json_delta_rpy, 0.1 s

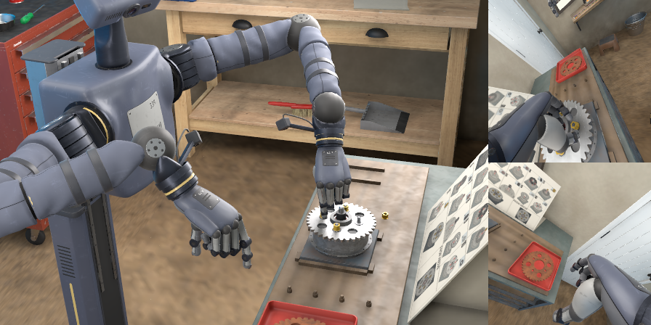R 460 -323 1102, 0 0 -100, 100 0 0, 56, tips 15 -1 125, 15 95 126, 6 44 74, -10 40 65, -22 39 59. L 507 77 972, 0 0 -100, -39 92 0, 10, tips 15 -28 124, 15 -65 125, 6 -43 73, -10 -40 66, -22 -39 59. Base. Camera 939 -1208 1826, -38 79 -48, 91 42 -4

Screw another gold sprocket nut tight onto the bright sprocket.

{"right": {"grip": 0.59}, "left": {"position": {"x": 0.1, "y": 0.3, "z": -0.3}, "rotation": {"roll": 0.1, "pitch": 0.2, "yaw": 6.1}}}
